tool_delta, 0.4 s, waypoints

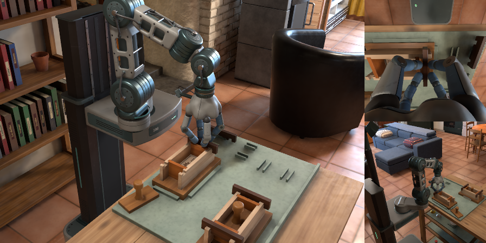R 81 694 1053, 1 100 0, 99 -1 17, 26, tips 0 -22 155, 22 0 156, 0 22 156, -22 0 156. Base. Camera 803, 1 51 86, 100 -2 0

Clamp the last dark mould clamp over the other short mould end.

R534526471500500500509t500495502i504500501m500505501r495500502 B500500500
